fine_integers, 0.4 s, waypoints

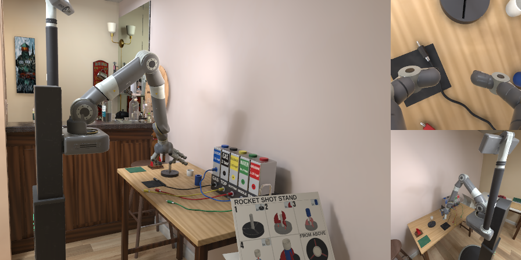R 572 193 124, 28 35 -89, 91 -39 13, 40, tips 0 -33 158, 30 124 157, 0 30 160, -30 125 157. Base. Camera -171 -1487 622, 48 86 -15, 87 -48 5
57198,19290,12374,-24268,-16449,-6669,4002,0,-3305,15823,3034,12440,15732,0,3027,15982,-3034,12463,15698,0,0,0

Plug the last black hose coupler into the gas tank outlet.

53706,23855,6546,-21112,-19452,-5594,4040,0,-3380,15743,3034,12382,15717,0,3020,15991,-3034,12439,15716,-2,0,0
